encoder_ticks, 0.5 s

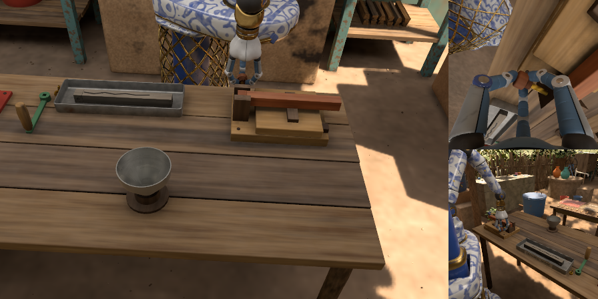R joints 36 30 -29 128 27 30 -26, 227 -305 844, -2 2 -100, 51 -86 -3, 17, tips 0 -18 145, 14 8 144, -13 8 145. Torso joints 527. Base. Camera 673 -1182 1543, -34 62 -71, 85 53 5
2453,2388,1720,3501,2357,2394,1753,17,0,-18,145,14,8,144,-13,8,145,527,0,0,2048

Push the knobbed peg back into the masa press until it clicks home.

2454,2404,1715,3472,2362,2410,1751,23,0,13,124,-17,-15,116,18,-16,116,527,0,0,2048
